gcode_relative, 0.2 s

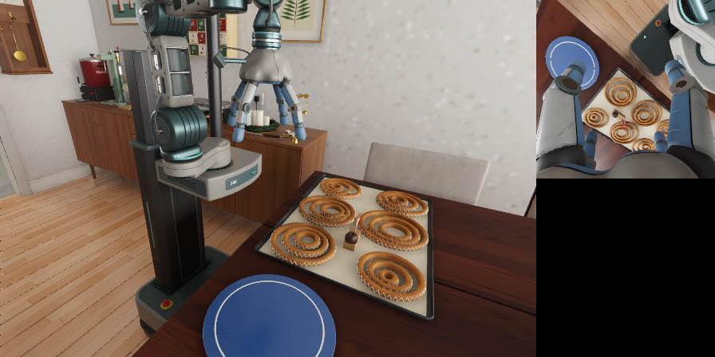R 363 -132 330, 0 0 -100, 0 100 0, 160, tips 0 -93 158, 93 0 158, 0 93 158, -93 0 158. Base. Camera 700 -644 478, -48 77 -41, 84 54 4

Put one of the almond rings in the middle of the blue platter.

G91 G1 X0.1 Y-1.0 Z-0.2
M100 (base) 0.9 0.0 1.2
